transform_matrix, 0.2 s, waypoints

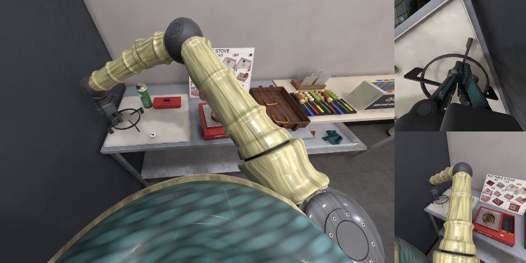R 760 273 73, 0 0 -100, 84 54 0, 4. Head -17 53. Camera 122 -22 655, 58 -18 -80, -30 -95 0
matrix: -0.545 0.839 0.002 0.760 0.839 0.545 0.002 0.273 0.000 0.003 -1.000 0.073; gripper: 0.004
head: -0.303 0.920

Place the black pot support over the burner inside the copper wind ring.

matrix: -0.546 0.838 0.005 0.738 0.838 0.546 0.008 0.195 0.004 0.009 -1.000 0.122; gripper: 0.000
